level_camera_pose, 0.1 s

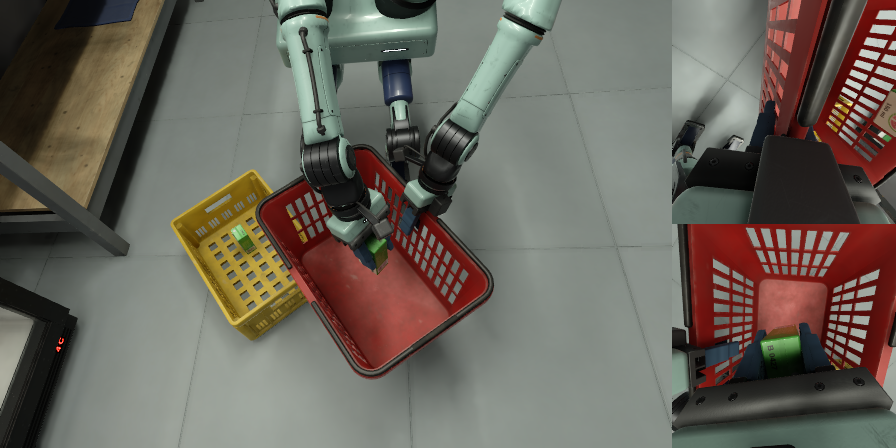R -17 704 331, 26 94 -23, -67 0 -74, 39. L 59 802 436, -31 93 -20, -78 -38 -50, 24. Camera 1191, -11 87 49, 99 13 0
R496676333526594477433500426039 L515700359469593480422462450024

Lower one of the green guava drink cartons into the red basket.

R496688333525594477433500426038 L515700359466592478423460450000
